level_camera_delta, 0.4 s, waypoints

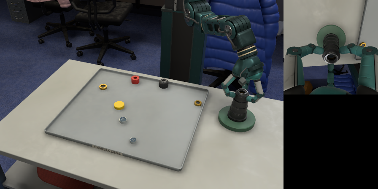R 337 646 840, 1 100 0, -55 0 83, 44, tips 0 -29 137, 28 16 137, -26 15 136. Base. Camera 755, -1 60 80, 100 1 0

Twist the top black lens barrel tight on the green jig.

R500500501500501501506t500496501i501501503m497502502 B500500500
